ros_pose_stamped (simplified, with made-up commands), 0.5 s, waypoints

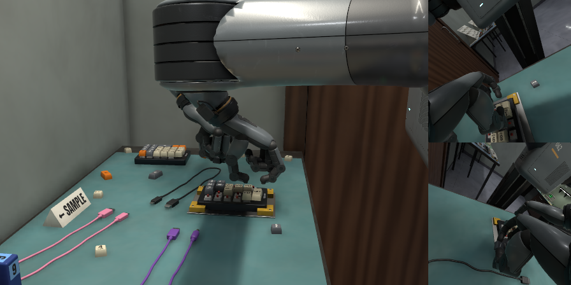R 486 -212 58, 0 1 -100, -91 41 0, 4, tips 17 31 107, 25 59 109, 6 44 66, -13 42 59. L 385 -110 57, 1 0 -100, 93 37 1, 9, tips 17 -29 108, 26 -64 109, 6 -44 75, -13 -40 66. Camera 243 672 348, 26 -93 -26, -96 -27 0
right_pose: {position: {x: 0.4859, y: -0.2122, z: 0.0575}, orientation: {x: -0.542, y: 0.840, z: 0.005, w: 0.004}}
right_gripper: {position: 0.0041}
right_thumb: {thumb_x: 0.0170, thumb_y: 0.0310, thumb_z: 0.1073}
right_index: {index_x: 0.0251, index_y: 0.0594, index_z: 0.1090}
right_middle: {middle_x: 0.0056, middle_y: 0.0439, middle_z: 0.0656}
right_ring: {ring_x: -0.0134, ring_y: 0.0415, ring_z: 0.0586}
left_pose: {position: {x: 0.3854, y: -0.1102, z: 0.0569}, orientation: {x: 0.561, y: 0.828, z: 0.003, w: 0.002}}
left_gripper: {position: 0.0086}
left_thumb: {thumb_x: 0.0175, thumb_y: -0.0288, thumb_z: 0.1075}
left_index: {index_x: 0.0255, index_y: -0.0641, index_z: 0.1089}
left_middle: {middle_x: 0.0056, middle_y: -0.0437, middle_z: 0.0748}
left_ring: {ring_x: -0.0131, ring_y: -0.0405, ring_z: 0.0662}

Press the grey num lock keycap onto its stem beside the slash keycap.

right_pose: {position: {x: 0.4569, y: -0.1188, z: 0.0486}, orientation: {x: -0.686, y: 0.728, z: 0.007, w: 0.005}}
right_gripper: {position: 0.0000}
right_thumb: {thumb_x: 0.0179, thumb_y: 0.0344, thumb_z: 0.1059}
right_index: {index_x: 0.0251, index_y: 0.0555, index_z: 0.1071}
right_middle: {middle_x: 0.0056, middle_y: 0.0439, middle_z: 0.0663}
right_ring: {ring_x: -0.0133, ring_y: 0.0411, ring_z: 0.0588}
left_pose: {position: {x: 0.3324, y: -0.0372, z: 0.0413}, orientation: {x: 0.557, y: 0.830, z: 0.003, w: 0.001}}
left_gripper: {position: 0.0085}
left_thumb: {thumb_x: 0.0175, thumb_y: -0.0284, thumb_z: 0.1075}
left_index: {index_x: 0.0254, index_y: -0.0636, index_z: 0.1090}
left_middle: {middle_x: 0.0056, middle_y: -0.0437, middle_z: 0.0746}
left_ring: {ring_x: -0.0132, ring_y: -0.0404, ring_z: 0.0658}
